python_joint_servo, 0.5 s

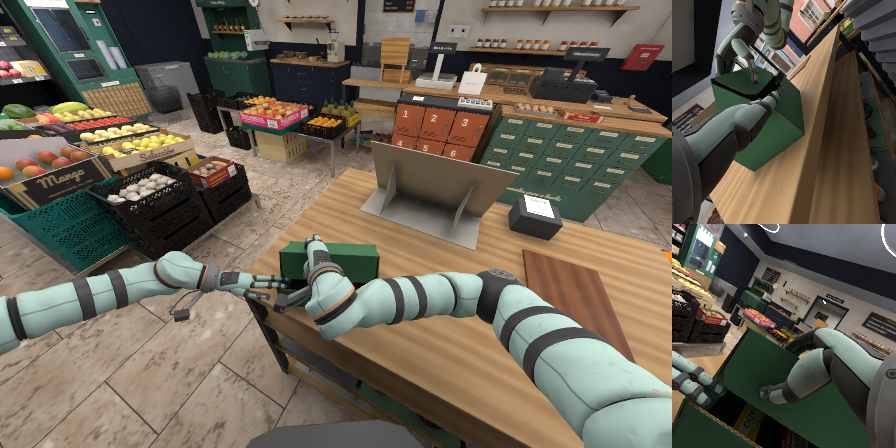R joints 61 27 -69 122 32 -114 136, 456 39 1006, 48 29 -83, 87 -9 48, 50, tips 14 8 104, 17 69 105, 4 71 105. L joints 52 68 -72 98 -44 43 78, 433 166 894, 4 -40 -92, -10 91 -40, 24, tips 47 -87 63, 22 -118 84, 3 -128 87. Torso joints 283. Base. Camera 124 -4 1418, 74 -5 -67, -6 -100 1
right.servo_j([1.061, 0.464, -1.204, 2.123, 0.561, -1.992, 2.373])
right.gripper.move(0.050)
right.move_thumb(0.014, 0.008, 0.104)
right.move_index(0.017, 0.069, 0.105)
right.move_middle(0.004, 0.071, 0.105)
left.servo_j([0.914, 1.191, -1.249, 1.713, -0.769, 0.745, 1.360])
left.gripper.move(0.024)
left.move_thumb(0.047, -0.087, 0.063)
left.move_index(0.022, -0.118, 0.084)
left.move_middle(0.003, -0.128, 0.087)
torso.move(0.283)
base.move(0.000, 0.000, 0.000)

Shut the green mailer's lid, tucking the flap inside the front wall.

right.servo_j([1.064, 0.473, -1.214, 2.120, 0.537, -1.978, 2.373])
right.gripper.move(0.033)
right.move_thumb(0.014, 0.016, 0.104)
right.move_index(0.017, 0.066, 0.105)
right.move_middle(0.004, 0.068, 0.105)
left.servo_j([0.906, 1.211, -1.240, 1.712, -0.764, 0.768, 1.339])
left.move_index(0.022, -0.118, 0.085)
left.move_middle(0.004, -0.130, 0.085)
